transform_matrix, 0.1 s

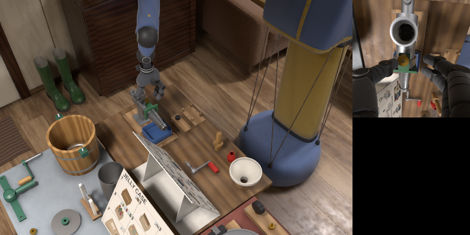R 832 -255 211, 1 1 -100, -100 9 -1, 52, tips 0 -40 177, 15 35 178, -15 35 178. Base. Camera 1586 858 1621, -41 -51 -76, -75 66 -3
matrix: -0.087 -0.996 0.010 0.832 -0.996 0.087 0.005 -0.255 -0.006 -0.010 -1.000 0.211; gripper: 0.052; thumb: 0.000 -0.040 0.177; index: 0.015 0.035 0.178; middle: -0.015 0.035 0.178
base: 0.000 0.000 0.000

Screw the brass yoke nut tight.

matrix: -0.094 -0.996 0.006 0.826 -0.996 0.094 0.002 -0.274 -0.003 -0.006 -1.000 0.209; gripper: 0.038; thumb: 0.000 -0.035 0.176; index: 0.015 0.036 0.178; middle: -0.015 0.034 0.178
